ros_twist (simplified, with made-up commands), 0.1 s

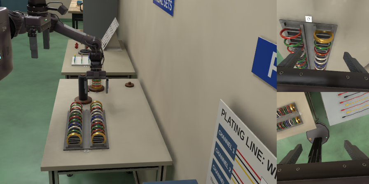R 348 -141 548, 0 0 -100, 0 -100 0, 110. L 426 499 130, 9 -40 -91, 98 21 0, 110. Base. Camera 736 -1193 858, -4 92 -39, 100 6 5

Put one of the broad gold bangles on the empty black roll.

right_twist: {linear: {x: 0.000, y: 0.000, z: 0.000}, angular: {x: 0.00, y: 0.00, z: 0.00}}
right_gripper: {position: 0.110}
left_twist: {linear: {x: -0.001, y: 0.000, z: -0.142}, angular: {x: 0.00, y: 0.00, z: 0.00}}
left_gripper: {position: 0.086}
cmd_vel: {linear: {x: 0.000, y: 0.000}, angular: {z: 0.00}}
